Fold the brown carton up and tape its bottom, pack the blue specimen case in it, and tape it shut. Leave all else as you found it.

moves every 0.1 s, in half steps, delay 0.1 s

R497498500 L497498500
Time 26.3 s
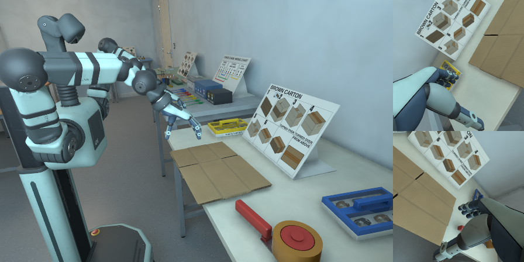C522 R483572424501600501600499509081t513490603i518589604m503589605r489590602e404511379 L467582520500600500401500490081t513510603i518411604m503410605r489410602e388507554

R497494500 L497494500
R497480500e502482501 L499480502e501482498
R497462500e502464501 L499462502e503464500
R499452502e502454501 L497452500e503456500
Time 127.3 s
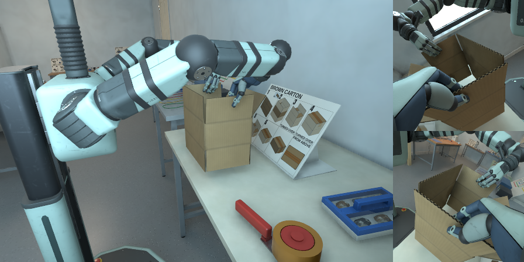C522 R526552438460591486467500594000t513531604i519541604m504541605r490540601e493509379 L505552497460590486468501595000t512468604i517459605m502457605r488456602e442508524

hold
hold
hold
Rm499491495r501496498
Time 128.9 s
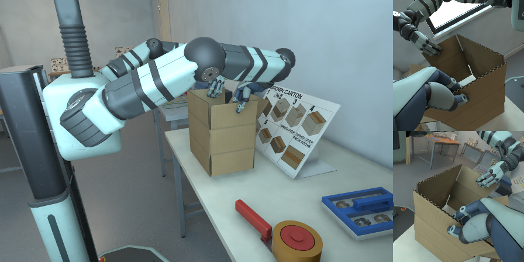C522 R529558439459590486468500595000t513531604i521541604m504541604r490541601e498510381 L508558498460591486468501595000t512468604i517458605m502457605r489456601e447510525

Lt505469484i498518491m502507496r502506497
hold
Ri499490495 L497500500
Ri500492496 Lm500506497
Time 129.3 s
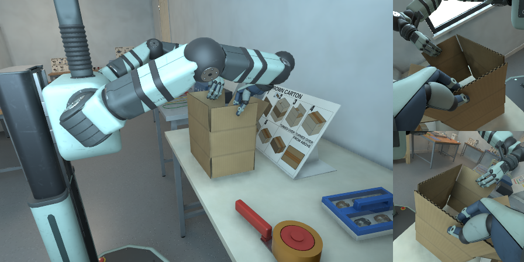C522 R528560439460591487468500595000t512531604i516541603m504541605r490541601e498510381 L508560498460591486468501595000t513468604i518458605m504457604r489456601e448510525

L497500500
R497500497i501492497 L497502500
R497504497 L497504500
R498508499 L497508500
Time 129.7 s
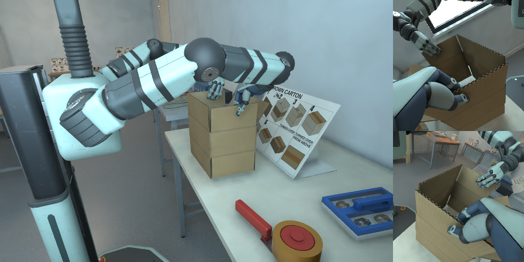C522 R528560439460591487467499595000t513531604i516542604m504541605r490541601e498510381 L508560498460591486468501595000t513468604i518458605m504456605r490455602e448510525

R498510499i500490495 L496510499
R497510497 L496510499
R496510499 L497510500
R496510499i502492496r501496498 L497510500
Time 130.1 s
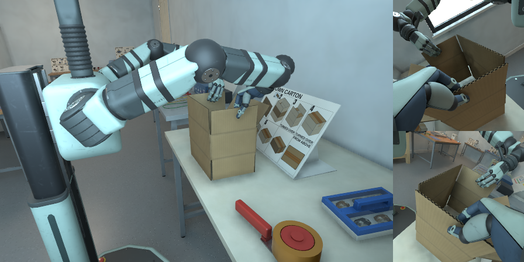C522 R529562439460591487468499595000t513531604i515542604m504541605r490541601e499511382 L508562498460591486468501595000t513468604i518458605m504456605r490455602e448511525

R497510497 L497510500
R497508497 L496508499
R497498500i499489495m501487492r500497498 L496498499
R497494500
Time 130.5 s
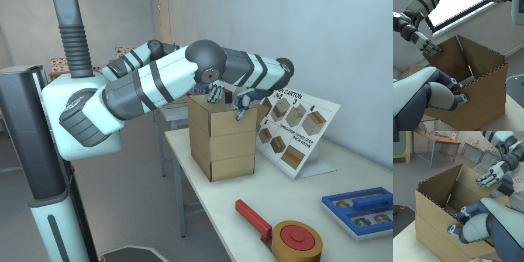C522 R528564439460591487467499595000t513532604i518542604m504541605r491541601e499511382 L508564498461591486468501595000t513468604i518459605m504456605r490455602e448511525

hold
hold
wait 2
Rt502520492i500493497m501491495r500498499 Lt504477490i498513494m500505498r501504498
Rt501506498i500498499m500497498r500499500 Lt501493498i499504499m500501500r500501499
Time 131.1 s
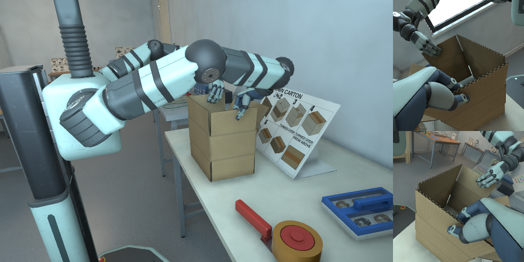C522 R528564439460591487467499595000t513532604i517542604m503541605r490541601e499511382 L508563498460591486468501595000t513468604i518458605m504456605r490455602e448511525

Rt500499500i500501500m501500500r500501500 Lt500501500i500499500m500499500r500499500
Rm501501500
Ri500501500r500501500 Li500499500m500499499r500499500
Rt500500499i500501500m500501500r500501500 L497500500t500500499i500498501m500499500r500499500
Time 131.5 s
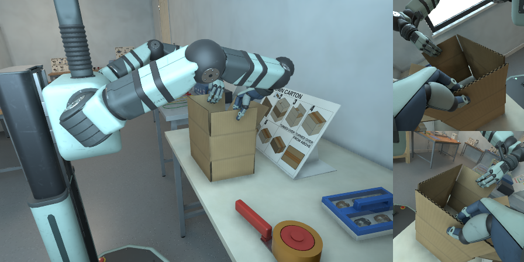C522 R528563439460591487468500595002t513530604i517544604m504543606r490543601e499511382 L508563498460591486468501595002t512471605i518458605m504455605r490454602e448511525

Rt500497500i500503500m500503500r500504500 Lt500502499i500493501m500497500r500497500
Rt500493500i500509500m500510499r500507500 Lt500506499i500489499m500493500r500493500
R497500500t500490500i500512500m500515499r500511501 Lt500509500i500484498m500490500r500492500
Rt500490501i501512501m500513500r500513501 Lt500510501i500488497m500488501r500492500
Rt500495501r500509501 Li500490500r500492500
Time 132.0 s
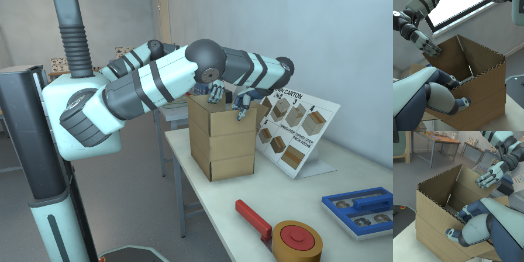C522 R529563439460591487468500595016t513524604i517552604m503552605r490549601e499511382 L508564498460591486468501595014t512475604i518449605m504449605r490448602e448511525

Rr500506500 Lt500503500i500496501
Rr500503500 Li500499501m500499500
hold
hold
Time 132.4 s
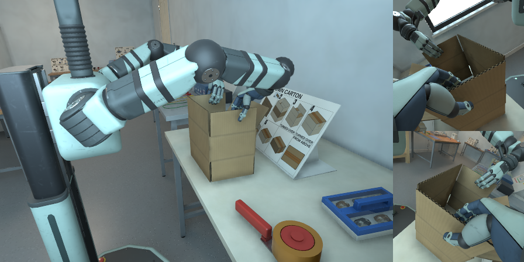C522 R529564439460591487468500595028t513519605i518559605m503560605r490559602e499511382 L508564498460591486468501595028t512481604i518440605m504440606r490440602e448511525

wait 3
L496498499
R496492499 L496492499
R496484499 L497484500
R497466497 L497466500
R497450497t500504500i500498500m500498500r500498500 L496450499
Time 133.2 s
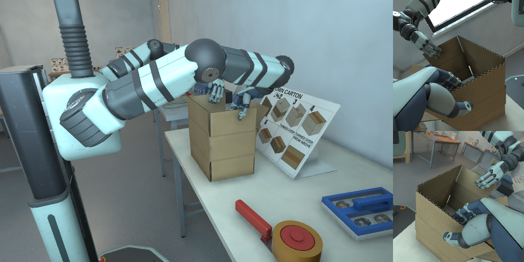C522 R528562439460591487468500595028t513519605i518559605m503560605r490560602e499511382 L508562498460591486468501595028t512481604i518440605m504440605r490440602e448511525

R494444495503502497500t500507500i500494500m500494500r500495500 L497444497500498497500
R492450491508504494500i500491500m500491500r500491500 L498448496499496492500
R490464484515508489500t500506500i500495500m500495500r500495500 L501460493496494483500
R490478478520510486500t500506500i500494500m500495500r500495500 L504472493491492476500
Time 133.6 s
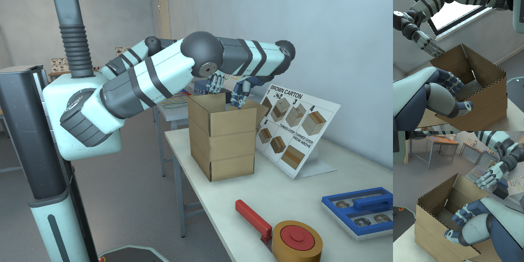C522 R528551438462592490469498595018t513524605i518554605m503555605r490555602e497507379 L509551498463592485466502594028t512481604i518440605m504440605r490440602e446507525

R488486474526512483500t500505498i500497499m500499499r500496500 L504482493491492474500
R488490471527514481500t501514495i500491497m500495498 L505484491491490471500
R487490470527514481500t500501500i500498500m500497500 L505486491491490468500
R488490471527514481500t500506498i500497499m500498500 L504486493491490468500
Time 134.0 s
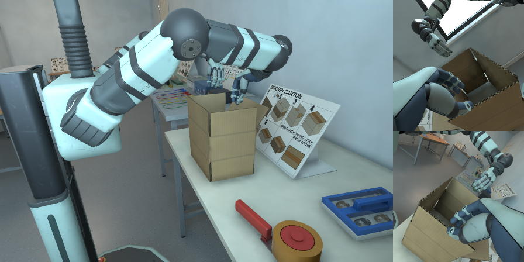C522 R527548434473596509477484596005t513532603i518548604m503550604r490550602e489496369 L511547496482596478462514591028t512481604i518440605m504440605r490440602e439502527

R488490474527514481500t501513494i499493497m500497499 L505486494491490471500
R488492474526512483500t500498500i500501500m500501500 L507488492493490472500
R490494478520510486500t501504499i500497500m500498500 L505490494493492478500
R492496485514506491500t500492503i500503501m500501501 L501492496495494485500
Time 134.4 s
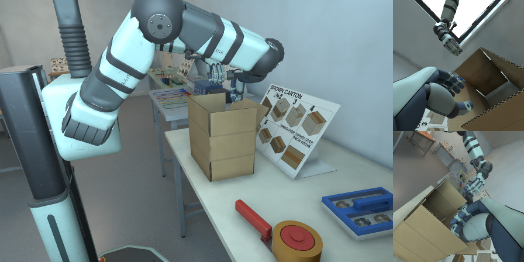C522 R525546429489595530483468593000t513538601i517546604m503547604r490549602e479489361 L513544495506596471460528587028t512481604i518440605m504440605r490440602e432497529

R495498493507504495500t500501500i500499500 L500496497497496492500
Rt500494502i500502501
hold
hold
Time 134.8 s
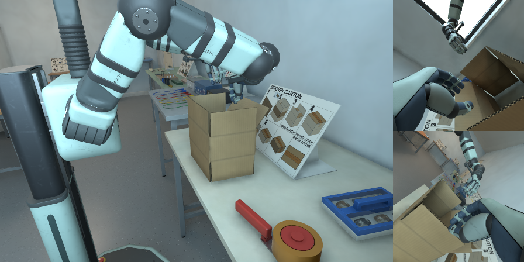C522 R525545427494593537485463592000t513534603i517546605m503548605r490549602e476488358 L514543494514594469460534585028t512481604i518440605m504440605r490440602e430495529

Ri500501500 L497498500i500499500
Lt500507501i500490500m500496500r500499500
Lt500523500i500474497m500485500r500489501
Lt500539493i500459490m500464494r500474498
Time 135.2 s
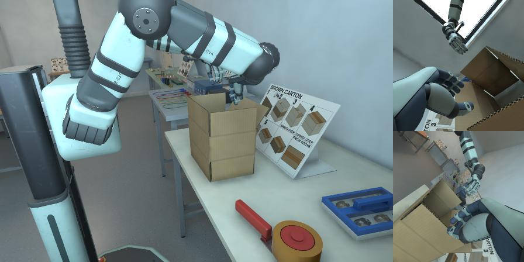C522 R525545427494593536485463592005t513530604i518548605m503548605r490549602e476488358 L514543494514594469460534585035t512484605i518435605m504438606r489439602e430495529

Lt500541485i500461486m500458488r500461491
Lt499529486i500476488m500464485r500462486
Lt500515489i500488492m500480489
Lr500486492
